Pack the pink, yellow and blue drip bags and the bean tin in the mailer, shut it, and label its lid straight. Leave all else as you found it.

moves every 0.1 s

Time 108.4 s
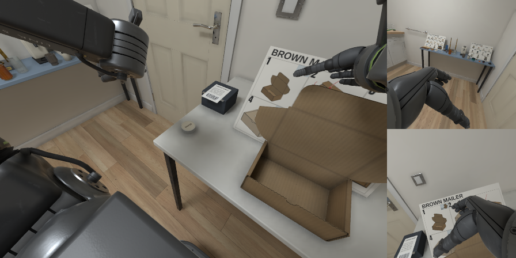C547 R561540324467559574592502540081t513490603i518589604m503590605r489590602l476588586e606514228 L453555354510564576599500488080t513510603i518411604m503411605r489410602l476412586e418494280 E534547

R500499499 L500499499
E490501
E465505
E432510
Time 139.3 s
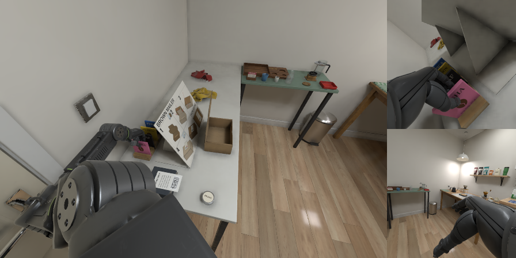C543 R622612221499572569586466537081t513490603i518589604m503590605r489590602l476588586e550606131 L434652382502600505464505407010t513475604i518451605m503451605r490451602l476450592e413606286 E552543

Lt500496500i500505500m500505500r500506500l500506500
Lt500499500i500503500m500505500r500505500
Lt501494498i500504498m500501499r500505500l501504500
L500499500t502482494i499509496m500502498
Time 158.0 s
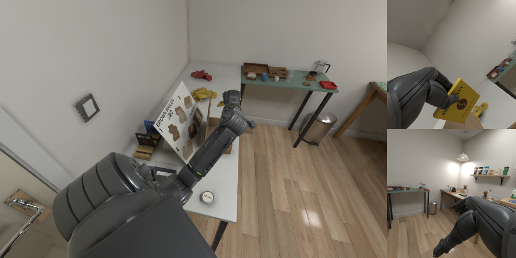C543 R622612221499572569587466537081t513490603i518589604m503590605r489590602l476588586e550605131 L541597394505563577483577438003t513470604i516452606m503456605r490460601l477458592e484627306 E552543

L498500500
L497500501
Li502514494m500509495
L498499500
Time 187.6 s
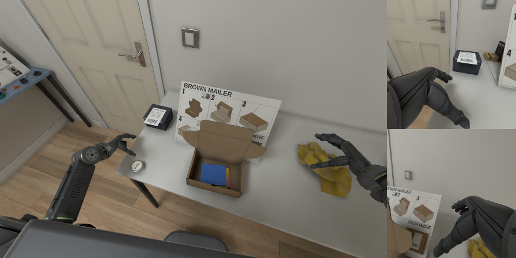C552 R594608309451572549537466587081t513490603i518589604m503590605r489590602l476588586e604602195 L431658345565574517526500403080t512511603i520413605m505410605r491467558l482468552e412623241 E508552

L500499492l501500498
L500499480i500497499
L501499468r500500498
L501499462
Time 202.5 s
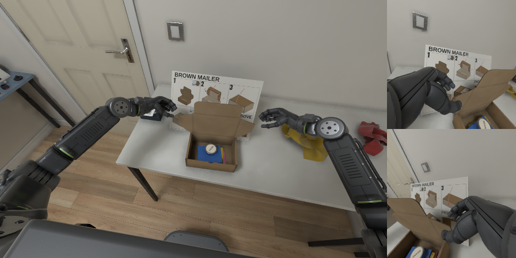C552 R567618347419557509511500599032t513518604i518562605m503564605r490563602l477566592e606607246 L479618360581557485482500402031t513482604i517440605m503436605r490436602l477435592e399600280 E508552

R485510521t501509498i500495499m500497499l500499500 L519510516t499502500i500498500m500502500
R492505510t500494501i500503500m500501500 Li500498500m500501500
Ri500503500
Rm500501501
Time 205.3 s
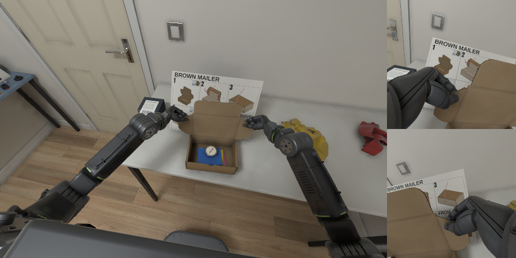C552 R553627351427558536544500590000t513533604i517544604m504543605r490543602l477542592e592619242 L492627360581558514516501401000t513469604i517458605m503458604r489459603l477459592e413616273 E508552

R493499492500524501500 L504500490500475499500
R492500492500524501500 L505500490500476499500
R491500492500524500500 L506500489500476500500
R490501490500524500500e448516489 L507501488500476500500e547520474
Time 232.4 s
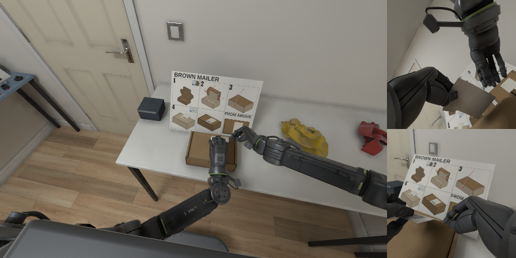C552 R543644345446581523516483597000t511542602i521541604m503542606r489555602l477543592e613587262 L525636336498541591488591459000t513464603i517455605m503456606r490461601l477459592e456631252 E508552

L498509496502501512500t500491496
L498511494
L498512493
L498513492
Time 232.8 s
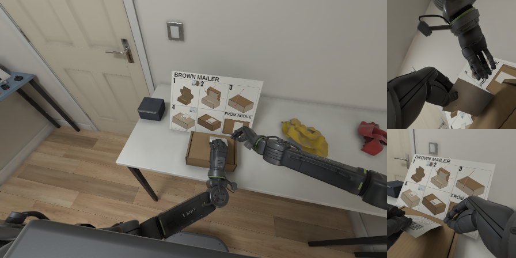C552 R543644345446581523516483597000t511542602i521541604m502542606r489555602l477543592e613587262 L525639335494538592476589462000t513464603i517455605m503456605r490461601l477459592e454631252 E508552

L498513491
L497513491
L497513492
Rt496497500 L498513493
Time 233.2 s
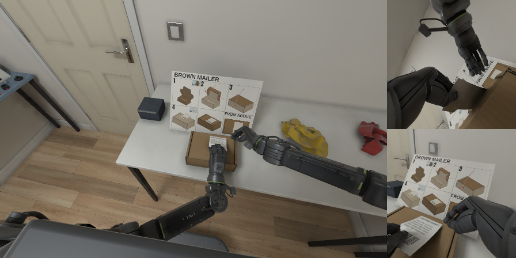C552 R543644345446581523516483597000t511542602i521541604m502542606r489555602l477543592e613587262 L525644332494538592476589462000t513464603i517455605m503456605r490461601l477459592e454631251 E508552

L498512494
L499508495
hold
hold
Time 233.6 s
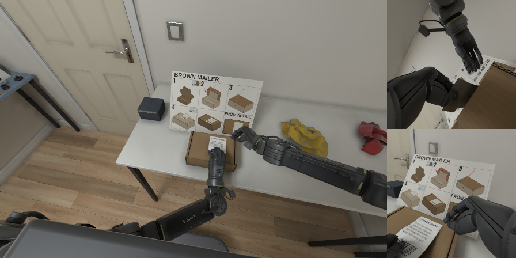C552 R543644345446581523516483597000t511541601i521541604m502542606r489555602l477543592e613587262 L524648331494538592476589462000t513464603i517455605m503456605r490461601l477459592e454631250 E508552

hold
R485500499497500500500 L499500499499498500500
R471500499494500501500 L499501500498497501500
R460500499491501502500 L500502501495497501500
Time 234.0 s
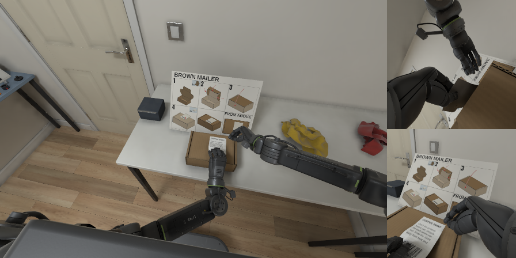C552 R539644345445581521516486598000t511541601i521541604m502542606r489555602l477543592e611587265 L524648331492539592476589460000t513464603i517455605m503456605r490461601l477459592e455631250 E508552

R458500499491501502500 L500504502493498501500
R458500498491501501500e478501527 L500504503492498501500
R461501498491500501500 L500504503493498501500e503500501
R472506497 L500503502495499501500e502500502
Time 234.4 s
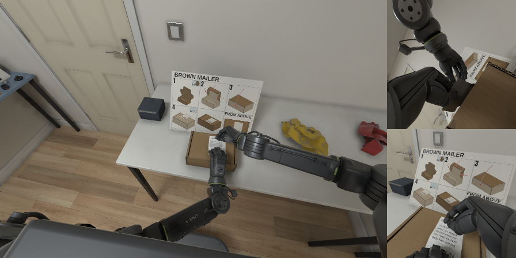C552 R525644345444582512517497598000t511541601i521541604m502542606r489555602l477543592e604588273 L525650332489547588476585452000t513464603i517455605m503456605r490461601l477459592e457631249 E508552

R485511496
R494514495499500500500 L499500499
R498514495
R499512496
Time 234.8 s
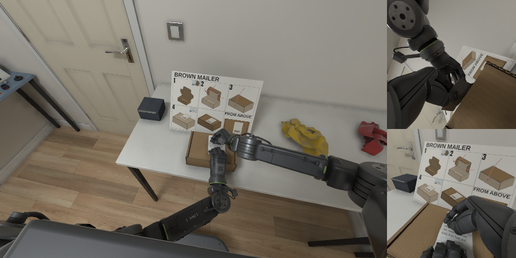C552 R521648343443582510517500599000t511541601i521541604m502542606r489555602l477543592e601591275 L525650332489549587476583450000t513464603i517455605m503457605r490461601l477459592e457631249 E508552

R499510498
R499507498
Rr500501501
R499503499
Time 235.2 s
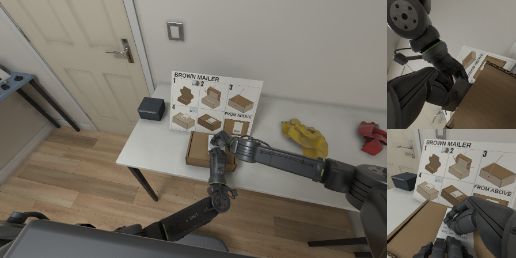C552 R521651343444582510517499599000t511541601i521541604m502542606r490554601l478543591e601592274 L525650332489548587476583450000t513464603i517455605m503457605r490460601l477459592e457631249 E508552

hold
hold
hold
hold
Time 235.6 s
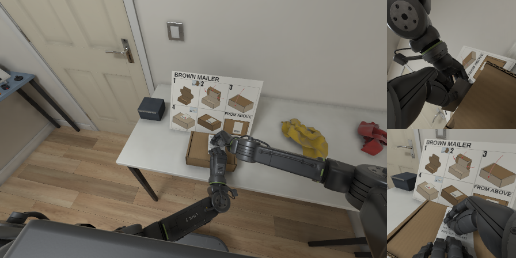C552 R521651343444582510517499599000t511541601i521541604m502542606r490554601l478543591e601592274 L525650332489548587476583450000t513464603i517455605m503457605r490460601l477459592e457631249 E508552

Rm500499499 L499499500
hold
hold
L499499499t500495499i500504499m500502499
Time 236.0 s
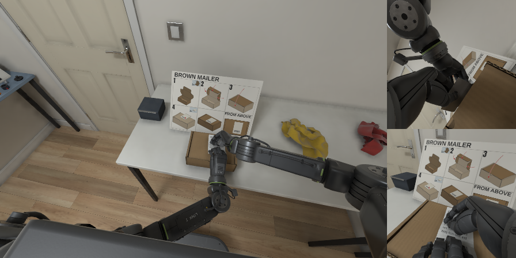C552 R521651343444582510517499599000t511541601i521541604m502541606r490554601l478543591e601592274 L525650332489549587476583450000t513464603i517455605m503457605r490460601l477459592e457631250 E508552

Lt500501500i500500501m500501500
L499498497i500499500m500499500r500499500l500499500
L498498496t500502500i500498500m500498500r500498500l500498500
L498497493t500502500m500497500r500497500l500497500
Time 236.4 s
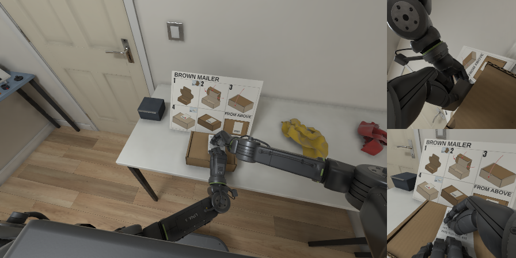C552 R521651343444582510517499599000t511541601i521541604m502541606r490553601l478543591e601592274 L525650331489549587476583450000t514467604i518454605m503456605r490460601l478459592e457631249 E508552

L497497489i500497500m500496500r500496500l500496500
L497496484t498506500i500494500m500492500r500493500l499489500
Rr499502501 L494494479t498507500r500492500
Rr499503501 L481487474t497507499i500496500r500491501l500494500
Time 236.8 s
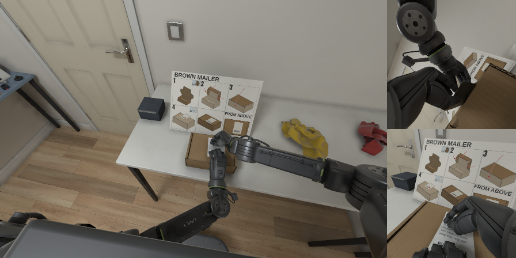C552 R521651343444582510517500599000t511541601i521541604m502541606r490551600l479543591e601592274 L524649328489549587476583450009t514472605i518450605m503450605r490454601l477451592e455632246 E508552

L466481469t497505499l500496500
L455476466t497504499
L454476466
L467483476t499500500
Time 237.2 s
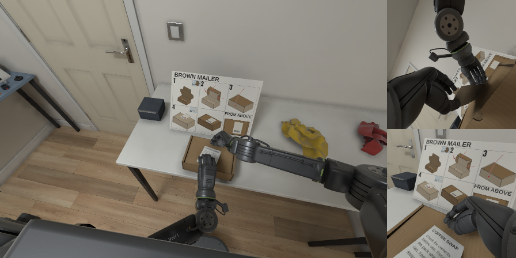C552 R522651343444582510517500599000t511541601i521541604m502542606r490550600l478543592e601592275 L511642316490549587476583450019t511479604i518447605m503447605r490447602l477445592e441631236 E508552

Lt500499501
Lt501498501
L498499500t501498501
L499499500500499500500t501498500
